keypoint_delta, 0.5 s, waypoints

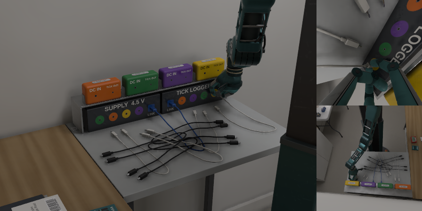R 244 698 1594, -28 76 59, -34 -65 68, 20, tips 0 29 106, 10 6 151, -12 7 152. Base. Camera 1563, 0 43 90, 100 0 0

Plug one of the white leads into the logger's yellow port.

R501500499507512486494487513t500500501i513508500m490506500 B500500499
